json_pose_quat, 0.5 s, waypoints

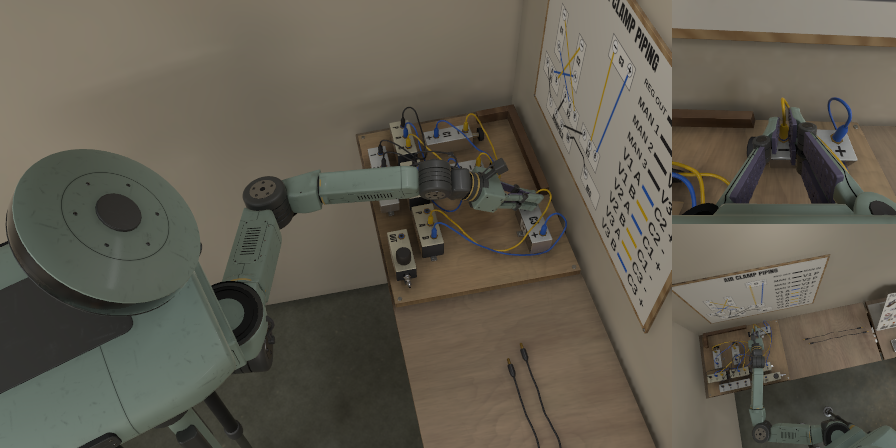R 933 77 96, 82 -29 -49, -32 -95 3, 11. Base. Camera 244 -646 1326, 19 58 -80, 88 -45 -12
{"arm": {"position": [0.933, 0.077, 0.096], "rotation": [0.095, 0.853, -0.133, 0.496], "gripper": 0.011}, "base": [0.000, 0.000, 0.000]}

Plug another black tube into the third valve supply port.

{"arm": {"rotation": [0.095, 0.853, -0.133, 0.495], "gripper": 0.030}}
